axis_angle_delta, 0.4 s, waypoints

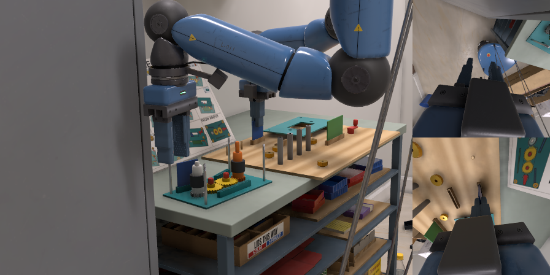R 548 -396 70, 0 0 -100, 99 -11 0, 3. L 371 289 173, 0 0 -100, 0 -100 0, 39. Base. Camera -204 1116 451, 51 -83 -24, -86 -51 -4

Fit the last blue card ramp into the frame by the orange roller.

right position: -0.1 0.0 0.5; gripper: 0.0
left position: 0.0 0.0 0.0
base: 0.0 0.0 0.0
